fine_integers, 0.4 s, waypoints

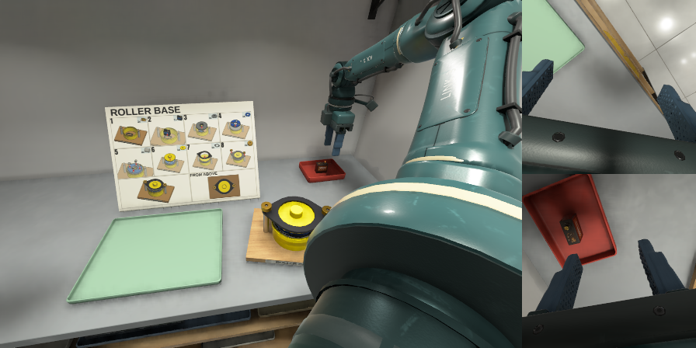R 319 -653 141, -1 0 -100, -73 68 1, 60. L 442 98 276, 0 0 -100, 0 100 0, 110. Base. Head -48 35. Camera 88 -65 448, 55 -61 -57, -74 -67 0
31901,-65327,14110,12432,-28715,-79,5985,44237,9842,27637,0,31415,-2,11000,0,0,0,-8354,6091

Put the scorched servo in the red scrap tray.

done
